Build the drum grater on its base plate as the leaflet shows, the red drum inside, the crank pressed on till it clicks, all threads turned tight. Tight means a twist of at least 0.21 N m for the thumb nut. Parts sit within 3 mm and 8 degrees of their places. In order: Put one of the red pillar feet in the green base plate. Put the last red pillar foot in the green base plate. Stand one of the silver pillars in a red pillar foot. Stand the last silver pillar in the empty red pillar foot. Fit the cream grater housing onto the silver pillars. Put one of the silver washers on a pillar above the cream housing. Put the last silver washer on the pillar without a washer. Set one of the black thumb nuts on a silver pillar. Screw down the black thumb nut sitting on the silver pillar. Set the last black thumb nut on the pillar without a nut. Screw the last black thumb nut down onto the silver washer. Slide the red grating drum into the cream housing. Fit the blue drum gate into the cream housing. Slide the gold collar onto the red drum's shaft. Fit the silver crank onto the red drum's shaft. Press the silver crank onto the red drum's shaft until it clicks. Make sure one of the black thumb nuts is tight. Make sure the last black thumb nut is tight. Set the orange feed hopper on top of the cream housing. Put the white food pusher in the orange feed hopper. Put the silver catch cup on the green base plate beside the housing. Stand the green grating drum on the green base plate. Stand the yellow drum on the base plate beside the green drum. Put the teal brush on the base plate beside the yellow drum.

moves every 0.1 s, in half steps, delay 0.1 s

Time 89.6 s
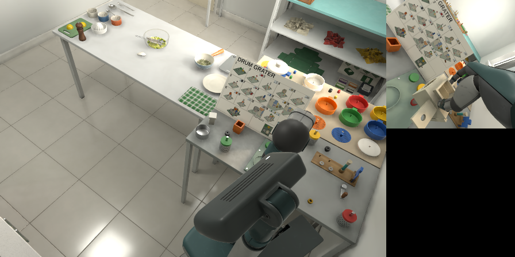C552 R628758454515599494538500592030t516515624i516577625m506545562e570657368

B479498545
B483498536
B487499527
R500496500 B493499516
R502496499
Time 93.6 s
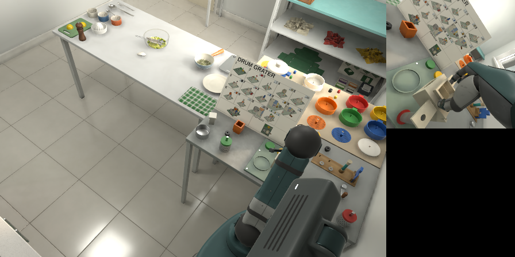C552 R626786440511599495541500591031t516515624i516577625m506545562e582663370

hold
R500510500
R500522500
R500524500
R498520501t502520497i501482497
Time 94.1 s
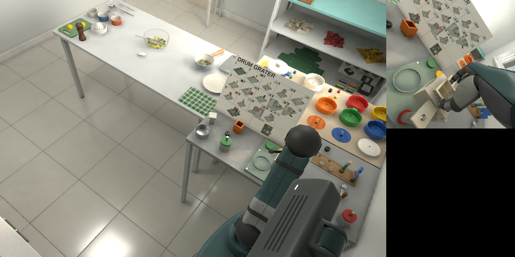C552 R626789440511599495541500591031t516515624i516577625m506545562e583665372

Rt501507499i500494499
Rt500499500i500501500
Rt500497500i500503500
Rt501495500i501505500
Rt500495500i500506500m500499505
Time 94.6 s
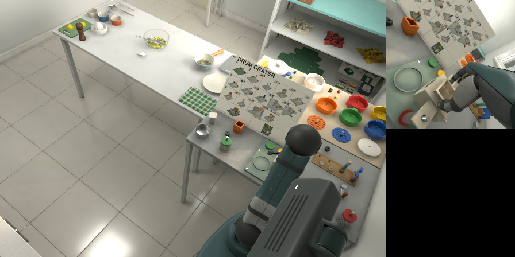C552 R625792440511599495541499591034t516513624i516579625m506545562e584666373

Ri500504500m500499506
Rt499499500m500500506
Rt499501500i499500500m500500506
Rm500500506
hold
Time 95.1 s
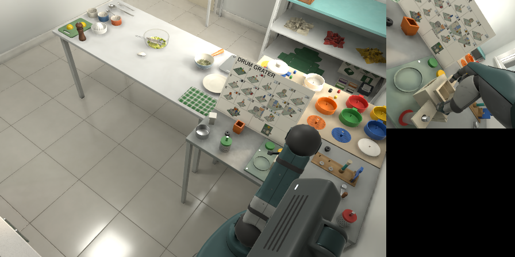C552 R625792440511599495541500591040t516509624i516584625m506544569e584666373

hold
R506484501500502500500m500500501
R518468504500504500500
R550468512501512502500
R583482519502518503500
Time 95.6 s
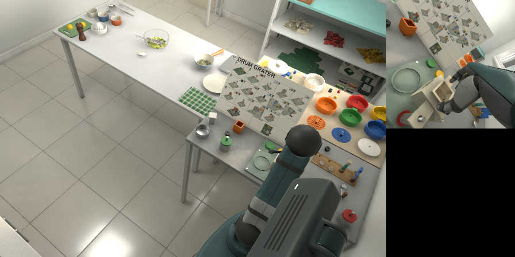C552 R627788441511599495542499591039t515510624i515584625m506543574e583665372

R609506527504522505500
R618526528504524505500
R604552523504520505500
R582572515502516503500
R550574509
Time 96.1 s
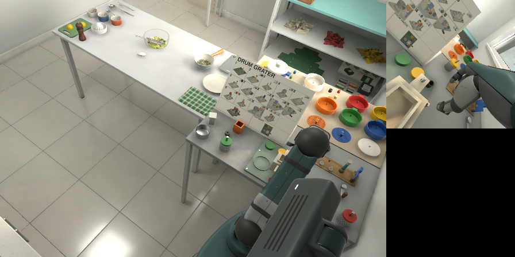C552 R652791447506600496558500582039t515510624i515584625m506543574e596675377

R524562504502504499500
R507536499
hold
hold
hold
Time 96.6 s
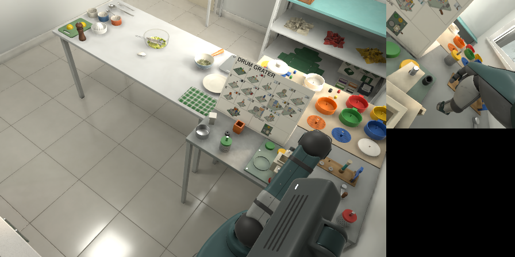C552 R659804448505600497561499579039t515510624i515584625m506543574e603684383

R500500500
Rt500498500i500503500
Rt500491501i500510501
Rt500484500i500517500
Rt500481498i500517498
Ri500511498
